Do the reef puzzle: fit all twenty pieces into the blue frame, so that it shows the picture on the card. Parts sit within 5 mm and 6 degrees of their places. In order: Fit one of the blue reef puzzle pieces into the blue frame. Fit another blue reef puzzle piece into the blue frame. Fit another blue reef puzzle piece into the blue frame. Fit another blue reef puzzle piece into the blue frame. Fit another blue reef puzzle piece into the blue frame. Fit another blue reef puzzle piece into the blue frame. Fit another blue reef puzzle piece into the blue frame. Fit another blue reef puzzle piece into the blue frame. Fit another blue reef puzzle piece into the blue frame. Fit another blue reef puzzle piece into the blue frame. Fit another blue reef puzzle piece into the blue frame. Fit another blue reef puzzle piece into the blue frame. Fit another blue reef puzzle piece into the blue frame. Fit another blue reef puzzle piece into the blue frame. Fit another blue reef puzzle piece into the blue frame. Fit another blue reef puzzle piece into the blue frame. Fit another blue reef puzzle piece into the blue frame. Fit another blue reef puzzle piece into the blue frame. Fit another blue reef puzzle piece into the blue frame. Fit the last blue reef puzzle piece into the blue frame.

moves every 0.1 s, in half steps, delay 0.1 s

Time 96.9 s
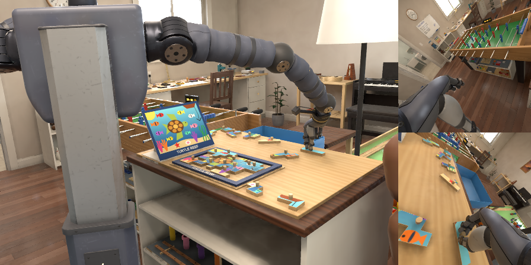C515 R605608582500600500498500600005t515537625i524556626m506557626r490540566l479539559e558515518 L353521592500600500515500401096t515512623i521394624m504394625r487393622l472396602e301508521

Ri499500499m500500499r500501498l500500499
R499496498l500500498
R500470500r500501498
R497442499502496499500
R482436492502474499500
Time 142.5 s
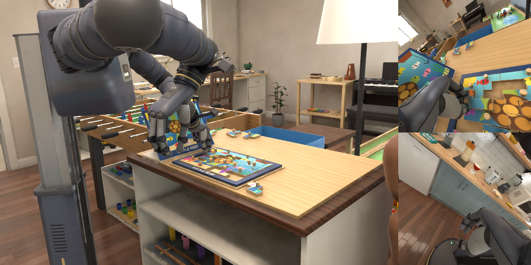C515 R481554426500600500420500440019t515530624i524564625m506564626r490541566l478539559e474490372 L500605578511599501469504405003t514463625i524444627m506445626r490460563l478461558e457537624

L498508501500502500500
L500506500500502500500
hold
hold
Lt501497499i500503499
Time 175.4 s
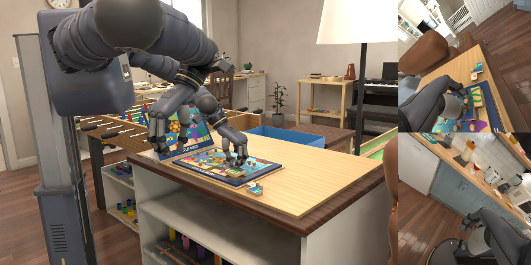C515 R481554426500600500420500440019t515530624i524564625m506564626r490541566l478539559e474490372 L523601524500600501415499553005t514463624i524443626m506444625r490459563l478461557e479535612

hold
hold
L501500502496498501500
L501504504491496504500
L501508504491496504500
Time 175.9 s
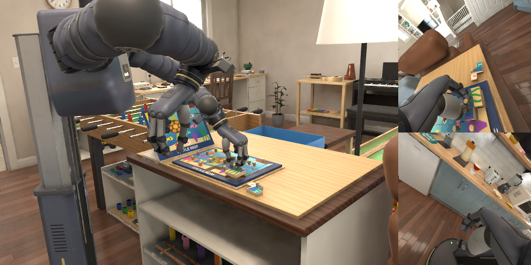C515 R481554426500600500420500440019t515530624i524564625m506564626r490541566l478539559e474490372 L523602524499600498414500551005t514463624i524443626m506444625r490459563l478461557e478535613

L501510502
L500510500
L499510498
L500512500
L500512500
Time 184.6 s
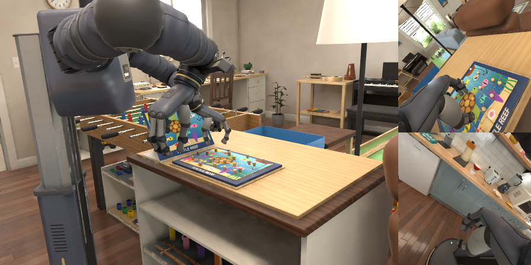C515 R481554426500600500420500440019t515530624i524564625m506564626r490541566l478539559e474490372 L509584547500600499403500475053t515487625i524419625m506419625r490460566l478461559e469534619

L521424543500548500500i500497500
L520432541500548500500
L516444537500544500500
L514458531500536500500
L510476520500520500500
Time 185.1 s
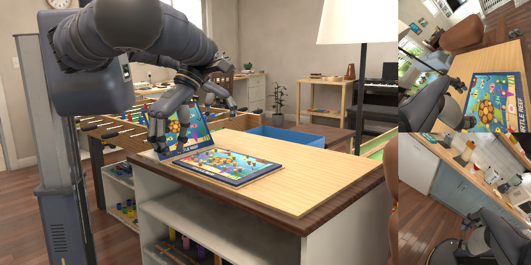C515 R481554426500600500420500440019t515530624i524564625m506564626r490541566l478539559e474490372 L514565559499600500402499520063t515492625i524414625m506414625r490460566l478461559e451509635

hold
hold
hold
hold
hold
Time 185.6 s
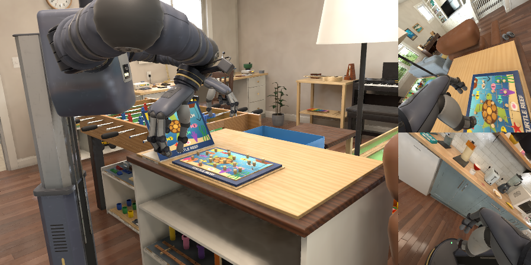C515 R481554426500600500420500440019t515530624i524564625m506564626r490541566l478539559e474490372 L515564560499600500403499522063t515492625i524414625m506414625r490460566l478461559e450508635

hold
hold
hold
hold
hold
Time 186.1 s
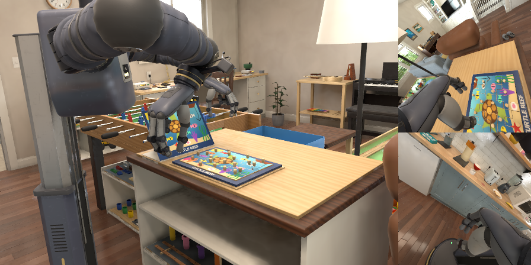C515 R481554426500600500420500440019t515530624i524564625m506564626r490541566l478539559e474490372 L515564560499600500402499522063t515492625i524414625m506414625r490460566l478461559e450508635

done
